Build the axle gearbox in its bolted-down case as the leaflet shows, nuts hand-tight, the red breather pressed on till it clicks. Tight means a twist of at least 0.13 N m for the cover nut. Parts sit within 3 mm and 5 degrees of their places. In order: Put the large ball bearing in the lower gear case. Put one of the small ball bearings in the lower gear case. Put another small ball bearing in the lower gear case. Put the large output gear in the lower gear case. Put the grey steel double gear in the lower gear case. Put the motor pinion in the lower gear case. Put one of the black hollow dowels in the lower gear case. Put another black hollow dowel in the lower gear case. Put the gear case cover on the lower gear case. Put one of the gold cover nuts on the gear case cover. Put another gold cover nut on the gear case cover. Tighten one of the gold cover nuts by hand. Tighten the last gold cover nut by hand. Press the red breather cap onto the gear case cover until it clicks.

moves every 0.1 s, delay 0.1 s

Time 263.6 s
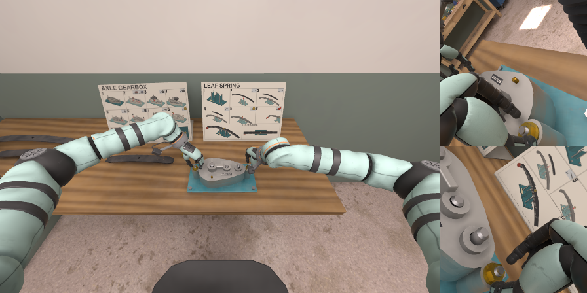C547 R529623338500600501472499596015t513520605i513558605m505537563e603568283 L474622338500600500405500532016t513481604i512441607m505463563e403567297 E500541

hold
hold
hold
L499499499500496500500t500497500i500501500
L497502500500478500500t500499500i500500499
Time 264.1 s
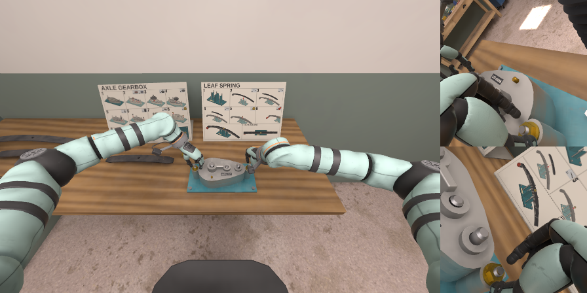C547 R529623338500600501472499596015t513520605i513558605m505537563e603568283 L474622338500600500405500531015t513480604i512441607m505463563e402567296 E500541

L496505502501459501500
L496503502501450501500i500499500
L498501500501449500500
L500501498500451499500e491496494
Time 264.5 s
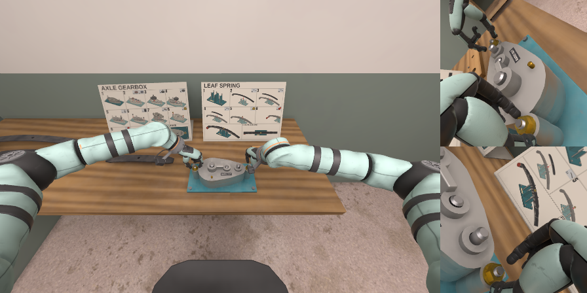C546 R530623339500600501472499596015t513520605i513558605m505537563e603568284 L473624339499600500404499471014t513479604i512442606m505463563e393561292 E500541

L500501499500453499500i499499500e497515494
L500501500501451500500
L500501500501449500500i500499499
L500499500501448500500i500499500
